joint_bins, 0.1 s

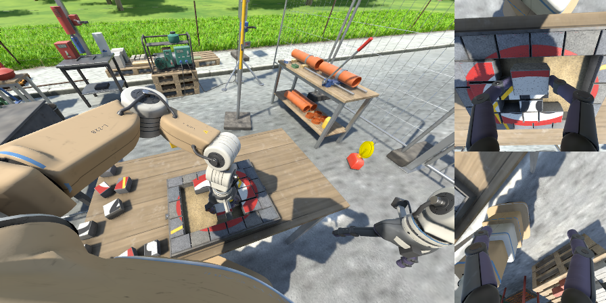R joints 107 46 -118 127 -71 0 -94, 307 -298 1006, 0 0 -100, -14 -99 0, 126, tips 0 -74 146, 0 74 147. L joints 84 11 -110 104 -71 -11 130, 308 122 912, 0 0 -100, -61 79 0, 57, tips 0 37 146, 0 -36 146. Torso joints 614. Base. Camera 92 26 1483, 64 24 -73, 35 -94 0

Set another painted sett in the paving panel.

128 128 128 128 128 128 128 255 128 128 128 128 128 128 126 128 127 126 130 126 126 84 128 128 128 128 128 128 128 128 128 128
